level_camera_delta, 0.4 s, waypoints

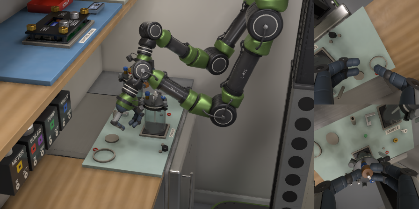R -43 888 1747, 7 99 12, 50 -13 86, 15, tips 0 -17 129, 12 15 130, -12 15 131. L -109 960 1530, 0 100 0, -76 0 -65, 28, tips 0 23 129, 12 -22 130, -12 -22 131. Base. Camera 1117, 0 49 87, 100 0 0

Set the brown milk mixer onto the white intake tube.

R537493485502523499486t500504498i500497499m500497499 L500500500500500500501t500499500i500500500m500500500 B500500500
